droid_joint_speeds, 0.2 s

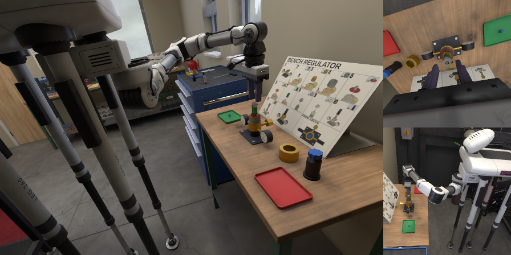R joints -57 105 80 116 -108 -92 -61, 661 -29 1030, 0 0 -100, 1 100 0, 41. Torso joints 653. Base. Camera 309 -633 1282, 12 88 -46, 96 -22 -17

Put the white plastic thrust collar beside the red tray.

[0.00, -0.04, 0.04, 0.02, 0.05, 0.03, -0.01, 0.63, 0.000, 0.000, 0.000, 0.00]
